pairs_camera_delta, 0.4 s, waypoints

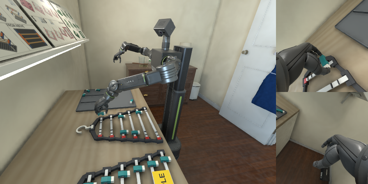R -236 -340 1417, -4 91 42, -100 -6 5, 36, tips 13 6 105, 12 72 106, 5 36 62, -8 34 56, -18 33 50. L -229 129 787, -4 90 43, 97 -7 24, 28, tips 13 -11 105, 12 -65 105, 5 -37 53, -8 -35 48, -18 -34 44. Base. Camera 523, 4 -91 -42

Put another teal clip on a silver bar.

R: position x=+0 y=+0 z=+0 rotation rx=+0.1 ry=+0.1 rz=-0.1 grip=+1 thumb thumb_x=+0 thumb_y=+0 thumb_z=+0 index index_x=+0 index_y=+0 index_z=+0 middle middle_x=+0 middle_y=+0 middle_z=+0 ring ring_x=+0 ring_y=+0 ring_z=+0 little little_x=-1 little_y=+0 little_z=-1 | L: position x=+7 y=+29 z=-16 rotation rx=-0.3 ry=+1.1 rz=+0.8 grip=-15 thumb thumb_x=+1 thumb_y=-15 thumb_z=-2 index index_x=+2 index_y=+16 index_z=-3 middle middle_x=+0 middle_y=+0 middle_z=+0 ring ring_x=+0 ring_y=+0 ring_z=+0 little little_x=+0 little_y=+0 little_z=+0 | base forward=+0 left=+0 turn_left=+0.0
